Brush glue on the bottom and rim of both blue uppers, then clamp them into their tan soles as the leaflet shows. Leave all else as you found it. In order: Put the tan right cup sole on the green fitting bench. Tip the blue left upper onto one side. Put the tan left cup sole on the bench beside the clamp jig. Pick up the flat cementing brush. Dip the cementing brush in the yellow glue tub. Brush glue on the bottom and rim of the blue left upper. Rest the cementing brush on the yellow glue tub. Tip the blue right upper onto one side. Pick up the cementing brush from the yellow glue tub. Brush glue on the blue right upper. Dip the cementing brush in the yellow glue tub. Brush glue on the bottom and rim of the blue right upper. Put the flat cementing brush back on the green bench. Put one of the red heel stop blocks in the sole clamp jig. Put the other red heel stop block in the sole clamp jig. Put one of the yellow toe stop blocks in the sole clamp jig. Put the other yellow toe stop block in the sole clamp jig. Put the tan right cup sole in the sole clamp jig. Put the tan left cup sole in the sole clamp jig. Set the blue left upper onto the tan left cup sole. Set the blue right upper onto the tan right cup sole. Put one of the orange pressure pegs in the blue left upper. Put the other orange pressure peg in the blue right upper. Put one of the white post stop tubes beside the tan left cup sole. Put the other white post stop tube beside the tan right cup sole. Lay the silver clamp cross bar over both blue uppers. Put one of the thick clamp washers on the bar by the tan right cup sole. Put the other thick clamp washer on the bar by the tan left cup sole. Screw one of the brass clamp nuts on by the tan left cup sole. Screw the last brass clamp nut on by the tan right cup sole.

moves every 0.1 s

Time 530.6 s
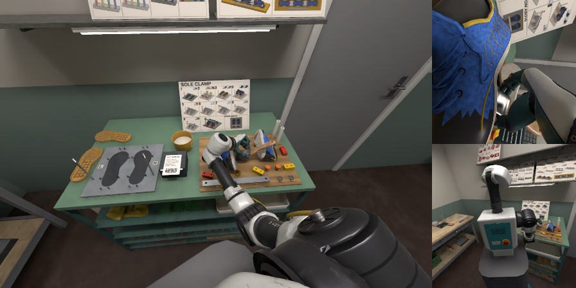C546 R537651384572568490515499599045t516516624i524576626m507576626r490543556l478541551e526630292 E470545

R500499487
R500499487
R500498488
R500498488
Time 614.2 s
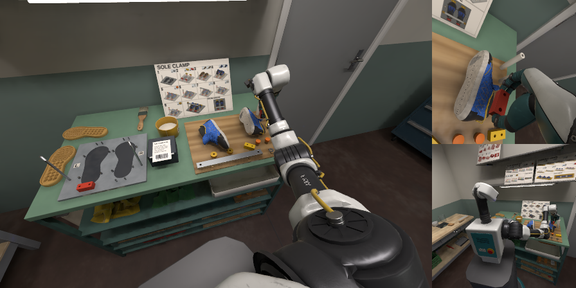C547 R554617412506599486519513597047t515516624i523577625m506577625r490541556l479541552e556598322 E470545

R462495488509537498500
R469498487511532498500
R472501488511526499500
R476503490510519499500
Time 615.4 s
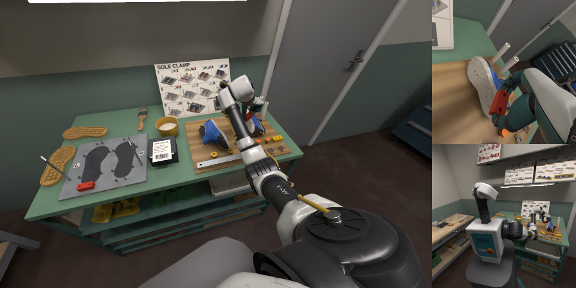C547 R538618408505600504565494576047t515516624i523577625m506577625r490543556l478541551e536609318 E470545

B500504500
B500512500
B500520500
B500528500
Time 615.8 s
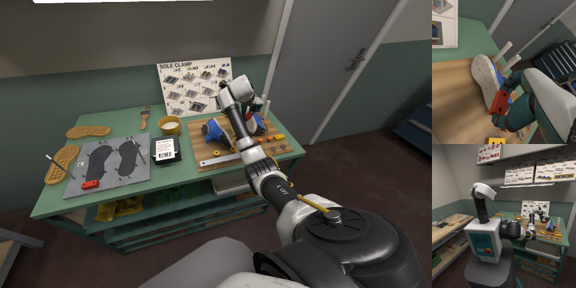C547 R537618407505600504565494576047t515516624i523577625m506577625r490543556l478541551e535609318 E470545

B500536501
B500544501
B500550500
B499555500
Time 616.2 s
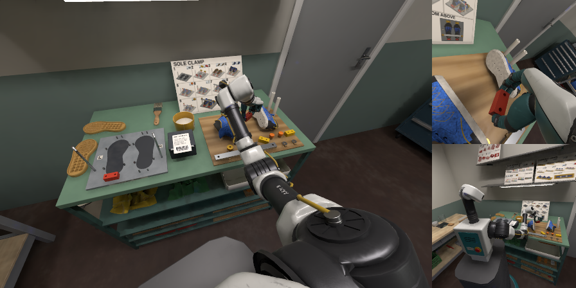C547 R538618407505600504565494576047t515516624i523577625m506577625r490543556l478541551e537609319 E470545

B499560501
B500565501
B500567501
B500569501
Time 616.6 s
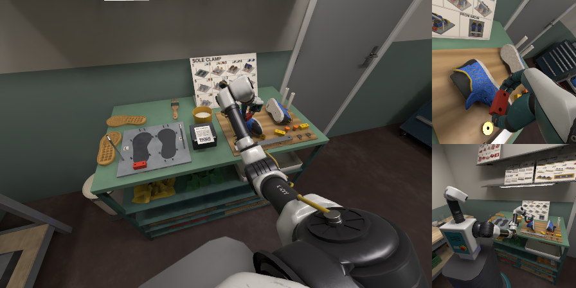C547 R538618407505600504565494576047t515516624i523577625m506577625r490543556l478541551e539609319 E470545

B500570501
B500570500
B499569500
B499567501
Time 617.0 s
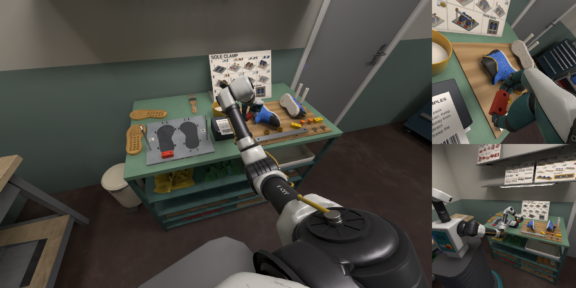C547 R538618408505600504565494576047t515516624i523577625m506577625r490543556l478541551e539609319 E470545

B500564501
B500560501
B500556501
B500550500
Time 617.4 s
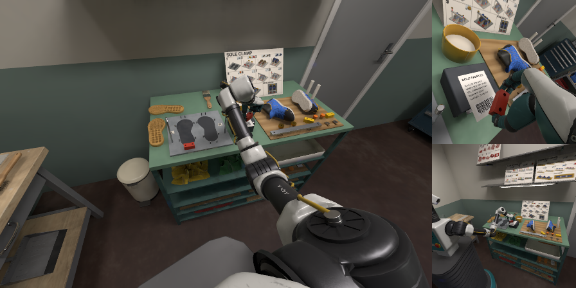C547 R539618408505600504565494576047t515516624i523577625m506577625r490543556l478541551e539609319 E470545

B500543500
B499536500
B499528501
B500520501
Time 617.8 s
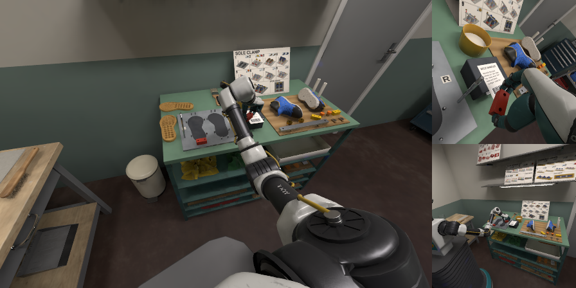C547 R539618408505600504565494576047t515516624i523577625m506577625r490543556l478541551e538609319 E470545

B500512500
hold
hold
R495502497500504500500 B500500500
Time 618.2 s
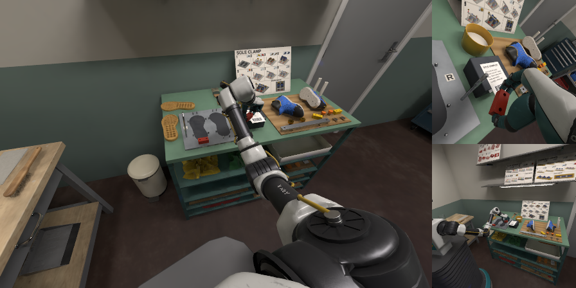C547 R539618408505600504565494576047t515516624i523577625m506577625r490543556l478541551e536609318 E470545

R486506494501509500500
R475510490501515500500
R470514489501519500500
R466519488501523499500
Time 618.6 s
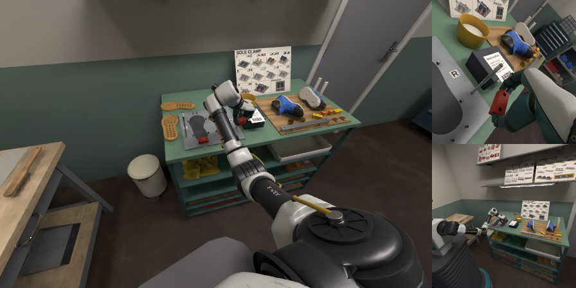C547 R529624405506600504581493559047t515516624i523577625m506577625r490543556l478541551e526610317 E470545

R465521488501525499500
R466520488501524499500
R471517490501520499500
R480516492501514500500
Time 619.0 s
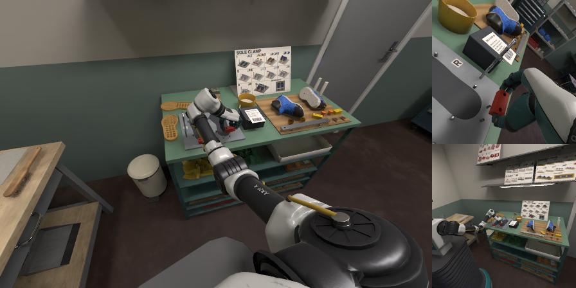C547 R516633400508600503595491530047t515516624i523577625m506577625r490543556l478541551e511606316 E470545

R488515495501508500500
R495510497
hold
hold
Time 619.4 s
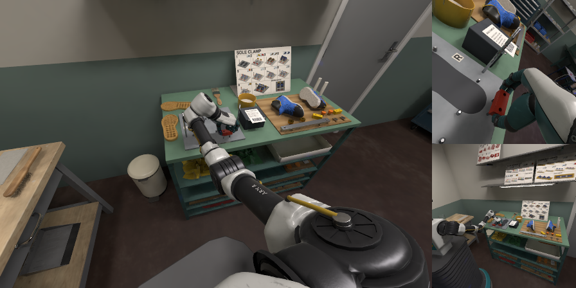C547 R514637400508600503596491526047t515516624i523577625m506577625r490543556l478541551e508605316 E470545

R500498498
hold
R500499499
R500501499
